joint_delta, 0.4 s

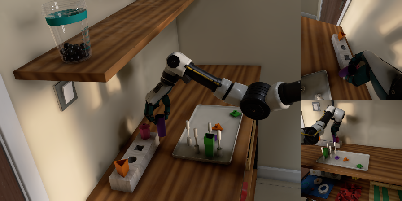R joints 55 22 65 42 -92 -40, 632 -349 144, 0 1 -100, 80 60 1, 30, tips 15 23 125, 24 69 125, 6 69 125, -10 43 56, -22 42 51. Torso joints 370. Base. Camera 330 637 758, 28 -84 -46, -96 -25 -14

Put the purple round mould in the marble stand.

R536363457302590651485t501512498i499494499m500494498r500499500l500500500 B500500500
